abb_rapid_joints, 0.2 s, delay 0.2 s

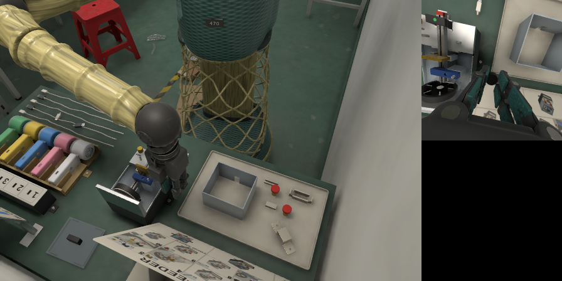R joints 104 28 75 98 99 79 -92, 784 -15 136, 1 0 -100, 35 94 1, 21. Torso joints 611. Base. Camera 1140 167 815, -59 -13 -79, -17 98 -4
MoveAbsJ [103.5,28.5,75.0,98.4,98.7,79.1,-91.9], vmax, fine, tool0;
g_MoveTo 21.5;
Set_torso [610.6];
Set_base [0.0,0.0,0.0];

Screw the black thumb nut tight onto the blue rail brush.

MoveAbsJ [104.7,34.2,78.1,101.3,99.4,83.6,-139.6], vmax, fine, tool0;
g_MoveTo 11.5;
Set_torso [608.4];
Set_base [0.1,0.0,0.0];
